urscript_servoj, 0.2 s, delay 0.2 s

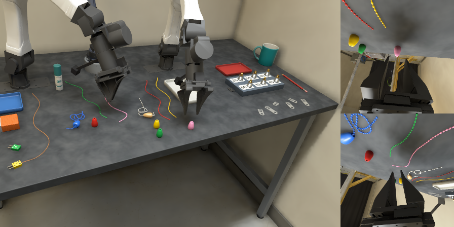R joints 47 6 114 32 98 -8, 329 -53 64, 42 24 -87, -75 63 -19, 17. L joints 16 11 113 16 89 0, 469 180 54, 60 -18 -78, 28 96 -1, 39. Camera 1101 -306 582, -69 44 -57, 46 88 12
servoj([0.8256, 0.1000, 1.9923, 0.5587, 1.7157, -0.1325]) # right
rq_move(196) # right
servoj([0.2810, 0.2002, 1.9809, 0.2859, 1.5608, 0.0017]) # left
rq_move(122) # left

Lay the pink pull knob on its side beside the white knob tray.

servoj([0.9025, 0.0471, 2.1933, 0.2212, 1.7933, 0.2495]) # right
rq_move(255) # right
